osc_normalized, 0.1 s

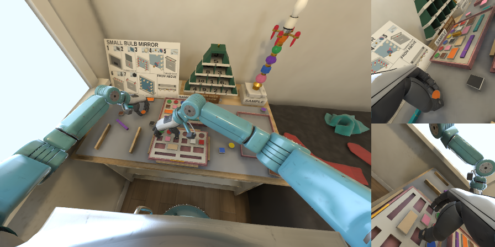R 441 108 822, 1 2 -100, 5 100 2, 61, tips 15 7 125, 21 84 125, 4 83 125. L 602 265 796, 2 -1 -100, -88 47 -2, 22, tips 15 -25 125, 22 -61 126, 4 -62 125. Base. Head 4 54. Camera 150 5 1330, 59 4 -81, 7 -100 0

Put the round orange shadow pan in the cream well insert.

[-0.030, -0.113, 0.021, 0.006, 0.006, -0.007, -0.34, 0.000, 0.000, 0.000, 0.000, 0.000, 0.000, 0.000, 0.000, 0.000, 0.000, -0.003, 0.043, 0.000, 0.000, 0.000, 0.61, 0.004, -0.021, -0.005, -0.003, 0.014, -0.002, 0.000, -0.009, -0.002, 0.000, 0.000, 0.000, 0.000, 0.000]
